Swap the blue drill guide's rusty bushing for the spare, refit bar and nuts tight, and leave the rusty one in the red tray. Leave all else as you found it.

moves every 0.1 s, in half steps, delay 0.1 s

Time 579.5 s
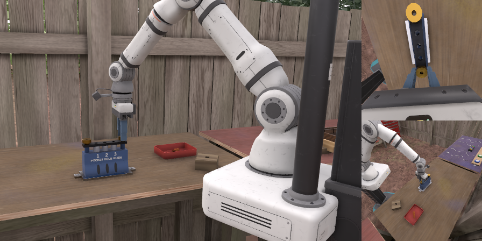C512 R450586565500600500461500592027e509468524

hold
hold
R500500500500496500500
hold
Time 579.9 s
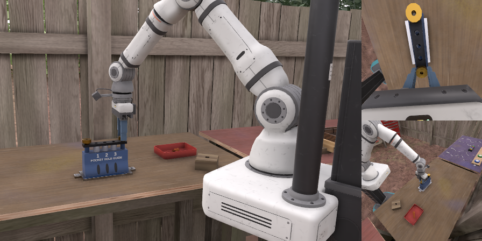C512 R450586565500600500459500591027e509468524

R500500500500502500500
R500500500500510500500
R500500500500514500500
hold
R500500500500506500500
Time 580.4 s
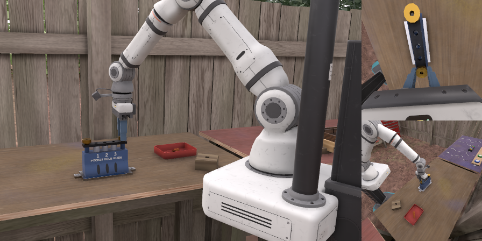C512 R450586565500600500463500593027e509468524

hold
hold
R500500500500502500523
hold
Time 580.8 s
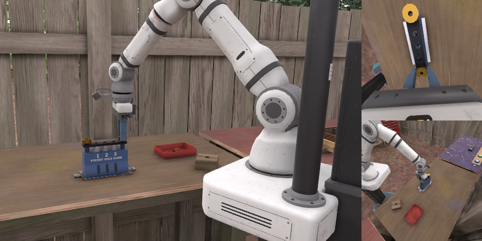C512 R450586565499600500464500593027e509468524

hold
R500500500500502500500
hold
hold
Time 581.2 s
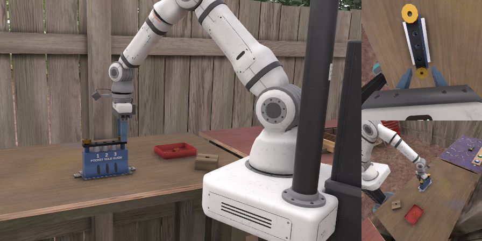C512 R450587565499600500465500594050e508468524

R502490500
R502474500
R500462498494500504500
R496460496484502512500
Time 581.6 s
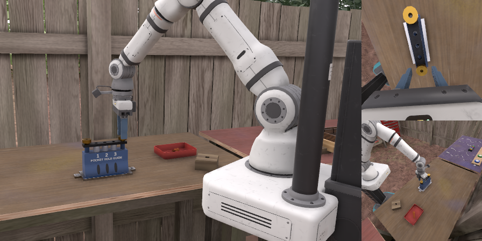C512 R450582565498600499465501594050e511466524

R494462494478504522500
R494464494476504528500
R496464492476506530500
R494464494478508532500
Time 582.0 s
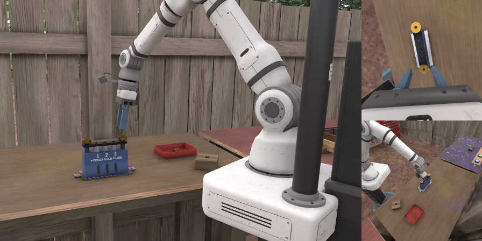C512 R449574563480596482467510594050e518462525

R494464494482510534500
R496462496488512534500
R498462494490514534500
R498462496494516536500
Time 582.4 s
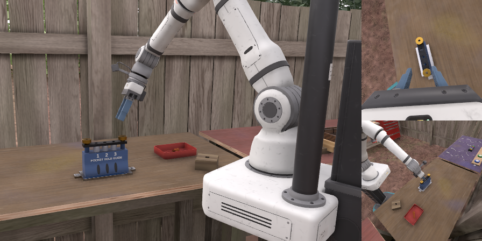C512 R448566562455586476472512595050e525458525

R500462496498518534500
R504462496502520532500
R506464494504522532500
R510468494506526528500
